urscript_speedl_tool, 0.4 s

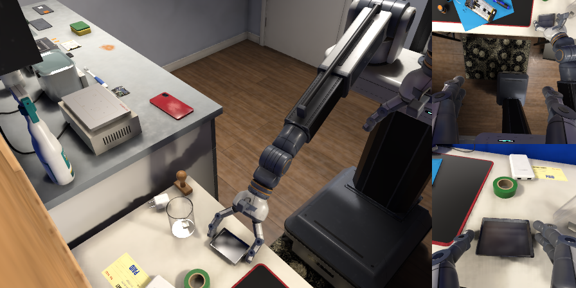R 13 762 453, -48 71 -52, -79 -9 60, 101, tips 0 -59 146, 12 57 147, -12 61 147. L 336 412 442, 0 100 0, -65 0 76, 126, tips 0 75 145, 12 -74 147, -12 -74 147. Camera 783, -2 67 74, 100 3 0

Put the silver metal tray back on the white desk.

speedl(in_tool([0.002, -0.003, -0.028, 0.00, 0.00, 0.00]), a=5) # right
rq_move(52) # right
set_thumb([0.000, 0.000, 0.000]) # right
set_index([0.000, 0.000, 0.000]) # right
set_middle([0.000, -0.003, 0.000]) # right
speedl(in_tool([0.000, 0.000, 0.000, 0.00, 0.00, 0.00]), a=5) # left
rq_move(0) # left
set_thumb([0.000, 0.000, 0.000]) # left
set_index([0.000, 0.000, 0.000]) # left
set_middle([0.000, 0.000, 0.000]) # left
